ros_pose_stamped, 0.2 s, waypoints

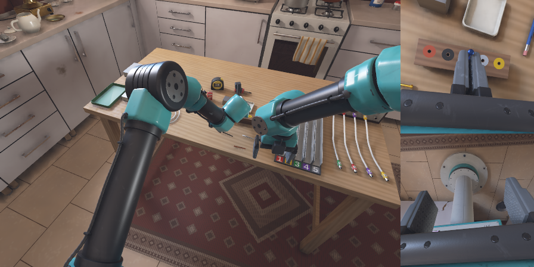R 513 -133 157, 0 0 -100, 0 -100 0, 94. L 821 -19 66, 73 -7 -67, -9 -100 0, 3. Camera 49 15 702, 68 13 -72, 18 -98 0
right_pose: {position: {x: 0.5134, y: -0.1332, z: 0.1575}, orientation: {x: 1.000, y: 0.000, z: 0.000, w: 0.000}}
right_gripper: {position: 0.0940}
left_pose: {position: {x: 0.8206, y: -0.0193, z: 0.0660}, orientation: {x: 0.914, y: -0.040, z: 0.403, w: 0.019}}
left_gripper: {position: 0.0027}

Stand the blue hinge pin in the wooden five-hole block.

left_pose: {position: {x: 0.8206, y: -0.0193, z: 0.0610}, orientation: {x: 0.914, y: -0.041, z: 0.403, w: 0.019}}
left_gripper: {position: 0.0000}
